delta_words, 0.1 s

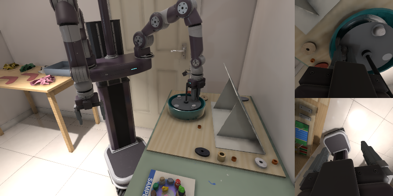R -286 432 637, 0 100 0, -96 0 -29, 94. L 260 483 884, 0 100 0, -89 0 -45, 17. Base. Camera 1367, -3 47 88, 100 6 0

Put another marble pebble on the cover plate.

R right 0 tipaway 0 L right 0 open 10 B500500500
